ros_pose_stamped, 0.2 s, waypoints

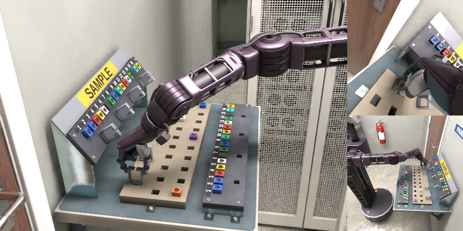R 659 89 61, 0 0 -100, 100 3 0, 18, tips 13 17 105, 13 59 105, 6 36 60, -8 34 53, -18 33 49. Base. Camera 380 789 597, 22 -85 -47, -97 -23 -5
pose: {position: {x: 0.6588, y: 0.0886, z: 0.0609}, orientation: {x: -0.698, y: -0.716, z: 0.001, w: 0.001}}
gripper: {position: 0.0181}
thumb: {thumb_x: 0.0130, thumb_y: 0.0171, thumb_z: 0.1047}
index: {index_x: 0.0130, index_y: 0.0592, index_z: 0.1055}
middle: {middle_x: 0.0055, middle_y: 0.0363, middle_z: 0.0603}
ring: {ring_x: -0.0084, ring_y: 0.0340, ring_z: 0.0533}
little: {little_x: -0.0180, little_y: 0.0330, little_z: 0.0486}
base: {forward: 0.0000, left: 0.0000, turn_left: 0.000}

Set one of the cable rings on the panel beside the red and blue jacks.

pose: {position: {x: 0.6588, y: 0.0886, z: 0.0649}, orientation: {x: -0.698, y: -0.716, z: -0.002, w: -0.001}}
gripper: {position: 0.0039}
thumb: {thumb_x: 0.0139, thumb_y: 0.0302, thumb_z: 0.1018}
index: {index_x: 0.0146, index_y: 0.0465, index_z: 0.1025}
middle: {middle_x: 0.0055, middle_y: 0.0363, middle_z: 0.0574}
ring: {ring_x: -0.0084, ring_y: 0.0340, ring_z: 0.0520}
little: {little_x: -0.0173, little_y: 0.0330, little_z: 0.0475}
base: {forward: -0.0002, left: 0.0002, turn_left: -0.001}
